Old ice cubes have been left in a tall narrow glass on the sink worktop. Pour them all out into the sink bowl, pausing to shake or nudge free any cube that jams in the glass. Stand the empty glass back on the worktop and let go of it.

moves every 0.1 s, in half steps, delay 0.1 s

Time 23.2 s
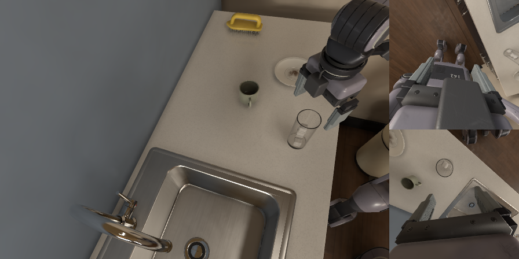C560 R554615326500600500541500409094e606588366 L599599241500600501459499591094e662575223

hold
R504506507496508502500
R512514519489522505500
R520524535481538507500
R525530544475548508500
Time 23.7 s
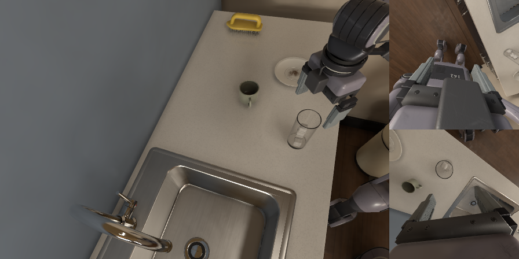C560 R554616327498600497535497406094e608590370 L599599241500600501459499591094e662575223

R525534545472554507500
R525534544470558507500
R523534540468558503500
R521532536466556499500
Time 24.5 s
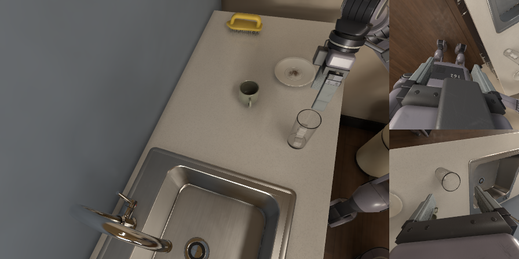C560 R563629342480592465470460413094e616624396 L599599241500600501459499591094e662575223

R505506506492510497500
R503508510492512497500e483544502
R504508507493512499500e485538501
R505504504493510499500e503522505
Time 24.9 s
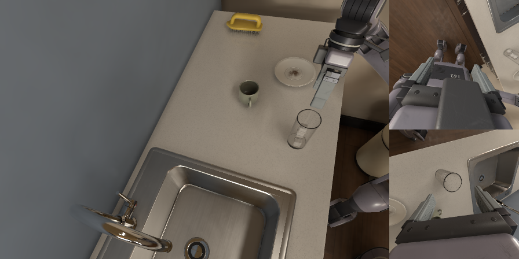C560 R564630344478590462462456419094e612633397 L599599241500600501459499591094e662575223

R505504504493508499500
R505508509490514498500
R508516516479528495500
R513524520466542490500
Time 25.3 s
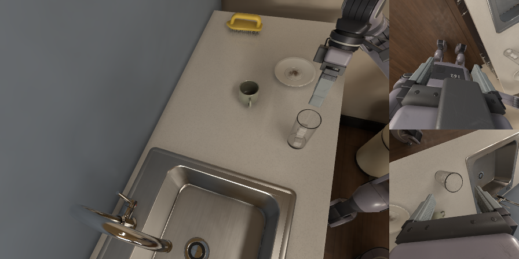C560 R564632345476588458454452426094e617633399 L599599241500600501459499591094e662575223

R513528525458548488500e614506516
R511528521455548487500
R508528516455544483500
R509526513454542481500
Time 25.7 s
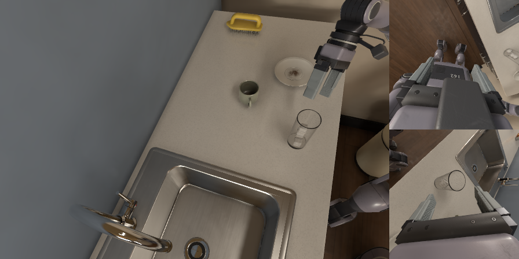C560 R567636348468577445432440457094e640633402 L599599241500600501459499591094e662575223

R508524512453540479500
R505524509452538477500
R503524505451536475500e547522492
R502524504451534474500e536546495
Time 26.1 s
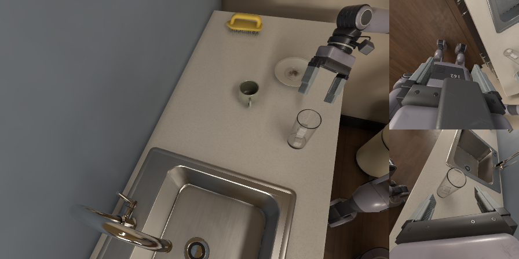C560 R568642351459559430415447504094e655636401 L599599241500600501459499591094e662575223

R500522500450530472500e522562495
R496522497449528470500e515568494
R496520493449524470500e512562492
R495518491450522472500e512560489
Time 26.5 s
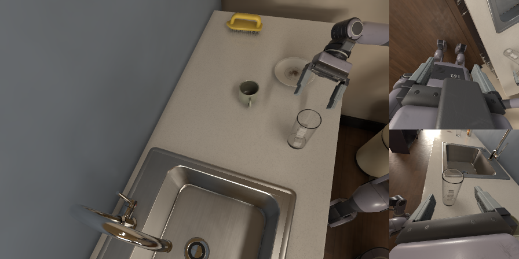C560 R568647351454541421412473538094e660647400 L599599241500600501459499591094e662575223

R495516491459516476500e509542491
R497510495470510481500
R498504496486504489500
hold
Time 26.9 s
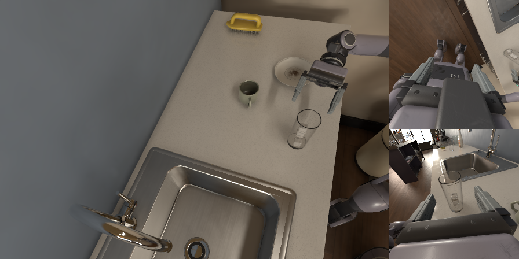C560 R567649349451526417414500551094e663656398 L599599241500600501459499591094e662575223

R500502500500500500500
hold
hold
R491520482
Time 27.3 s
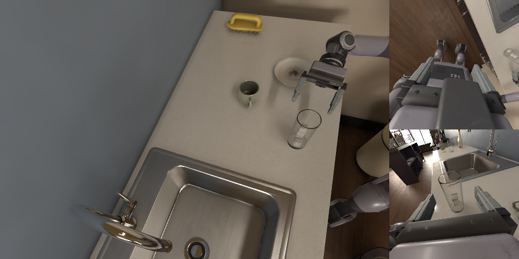C560 R567649349451526417414500551094e663656398 L599599241500600501459499591094e662575223

R481540463501500502500
R473548447
R471544443
R470536446
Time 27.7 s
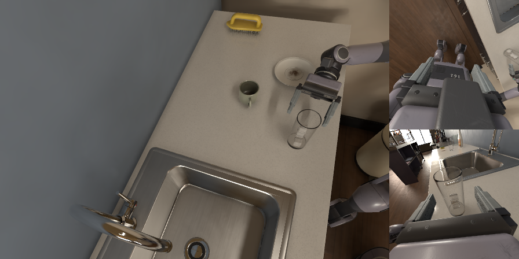C560 R563656342451526417414500551094e660657399 L599599241500600501459499591094e662575223

R474526453
R479516464
R486510473
R494504488
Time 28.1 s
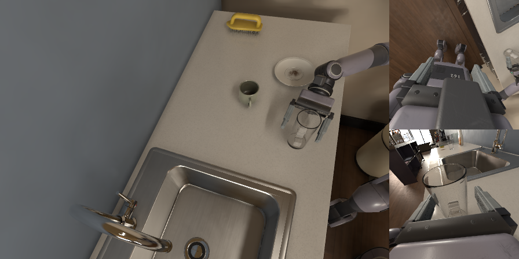C560 R558662332451526417414500551094e653655401 L599599241500600501459499591094e662575223

hold
hold
R500500500500500500460
R500500500500500500460
R500500500500500500460
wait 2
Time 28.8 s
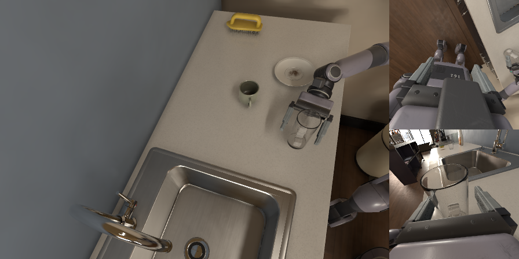C560 R557662331451526417414500551094e652655401 L599599241500600501459499591094e662575223

R500500500500500500460
R500500500500500500490
R500500500500500500490
R500500500500500500490
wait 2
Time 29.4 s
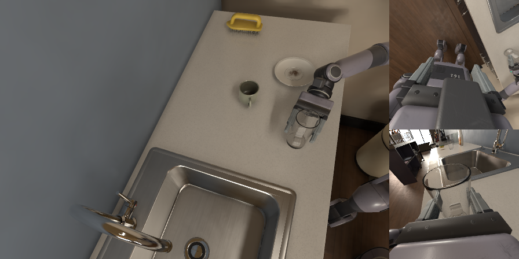C560 R557662331451526417414499551066e652655401 L599599241500600501459499591094e662575223

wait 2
R487486496499500498500
R471470488
R440462470499502498500
R415466456500506500500e397472505
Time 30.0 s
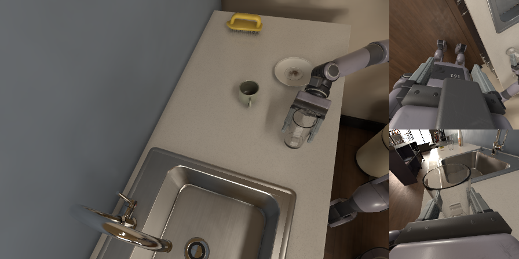C560 R553658329451526417414500551066e648653402 L599599241500600501459499591094e662575223

R400474450498508501500
R396480450497510504500
R395490448498512501500
R394492446499512503500
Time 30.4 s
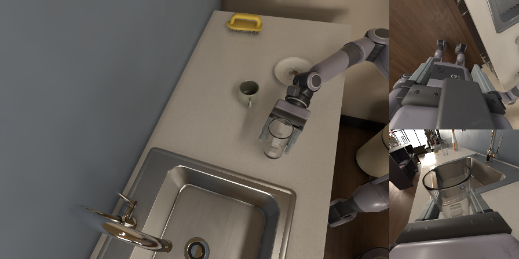C560 R533654319447525419417500555066e626647402 L599599241500600501459499591094e662575223

R395496448501510506500
R396498450505508511500
R396500450512506519500
R396500450518504527500
